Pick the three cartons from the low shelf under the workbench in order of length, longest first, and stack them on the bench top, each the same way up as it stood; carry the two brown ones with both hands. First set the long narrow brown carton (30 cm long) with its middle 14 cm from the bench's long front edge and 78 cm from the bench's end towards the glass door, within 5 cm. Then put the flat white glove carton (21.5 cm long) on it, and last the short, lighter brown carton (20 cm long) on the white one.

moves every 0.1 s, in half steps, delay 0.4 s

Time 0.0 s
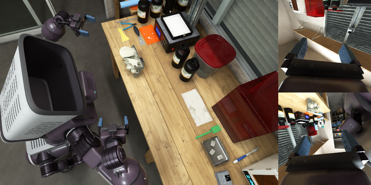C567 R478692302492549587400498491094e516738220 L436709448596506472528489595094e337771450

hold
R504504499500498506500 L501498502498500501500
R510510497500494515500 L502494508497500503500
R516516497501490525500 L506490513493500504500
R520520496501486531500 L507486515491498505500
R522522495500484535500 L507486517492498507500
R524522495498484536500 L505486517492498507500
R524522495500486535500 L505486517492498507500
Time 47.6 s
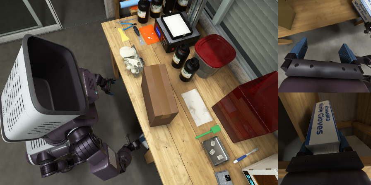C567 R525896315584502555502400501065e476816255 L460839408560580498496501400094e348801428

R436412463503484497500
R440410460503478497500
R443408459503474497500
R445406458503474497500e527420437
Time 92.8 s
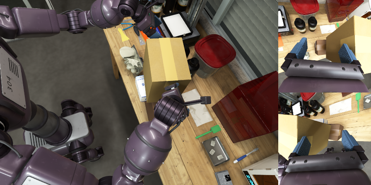C567 R542657311541575552539537416094e479670232 L526655395574566488499483401094e426675422

R450508446 L437508532
R472506471 L464508517
L488504508
hold
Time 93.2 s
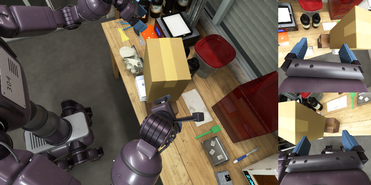C567 R531651296541575552539537416094e473668218 L508650403575565488499483401094e416678432

R502502499
hold
hold
L500498500
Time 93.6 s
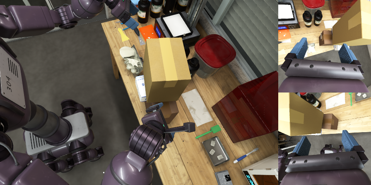C567 R526652291541575552539537416094e468670210 L501651406575566488499483401094e410681436

hold
hold
hold
L501500502
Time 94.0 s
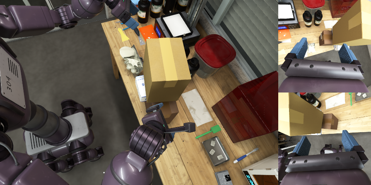C567 R526652291540575552539537416094e468670210 L501651406574566488499483401094e410681436

hold
hold
hold
hold
hold
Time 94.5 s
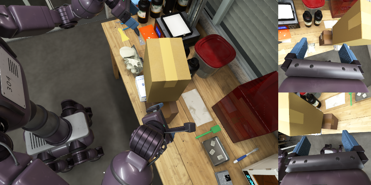C567 R526652291540575552539537416094e468670210 L501650406574566488499483401094e410681436

hold
hold
hold
hold
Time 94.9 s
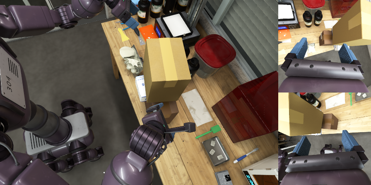C567 R526652291540575552539537416094e468670210 L501650406575566488499483401094e410681436

hold
hold
hold
hold
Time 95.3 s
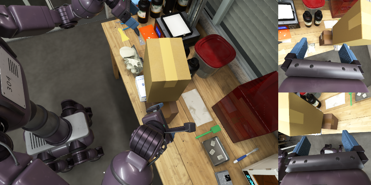C567 R526652291540575552539537416094e468670210 L501650406575566488499483401094e410681436

done
